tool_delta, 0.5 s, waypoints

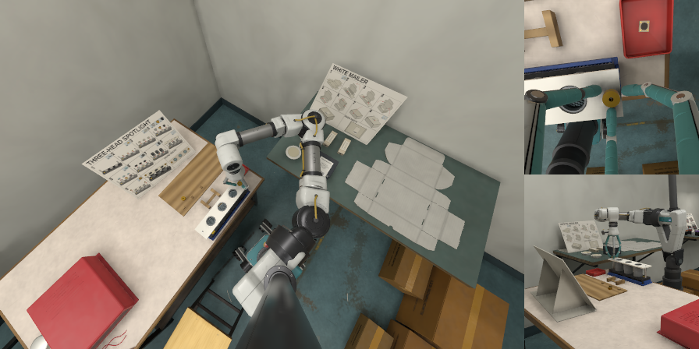R -117 861 280, 0 100 0, 95 0 30, 32, tips 0 -23 199, 19 11 199, -19 11 199. Base. Camera 986, 0 93 36, 100 0 0

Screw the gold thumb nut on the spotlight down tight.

R500500500500500350501t500500500i500500500m500500500 B500500500
